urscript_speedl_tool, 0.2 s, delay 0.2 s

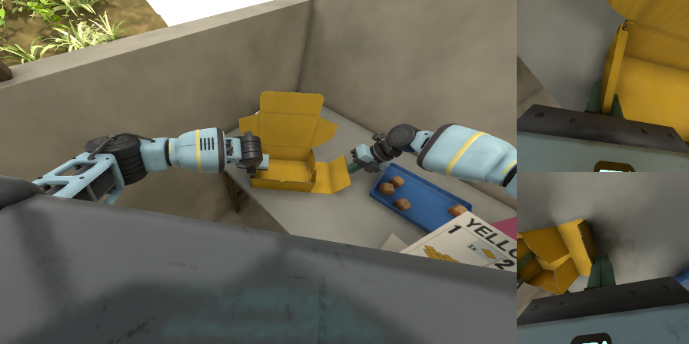R 331 540 368, -44 90 6, 89 44 -11, 0. L -16 566 404, 4 93 37, 100 0 -10, 9. Base. Camera 587, 0 83 56, 100 0 0

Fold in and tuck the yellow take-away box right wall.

speedl(in_tool([0.000, -0.014, -0.004, 0.22, -0.09, -0.09]), a=5) # right
rq_move(243) # right
speedl(in_tool([-0.005, 0.002, 0.014, 0.00, 0.00, 0.00]), a=5) # left
rq_move(238) # left
set_base([-0.001, 0.000, 0.00])
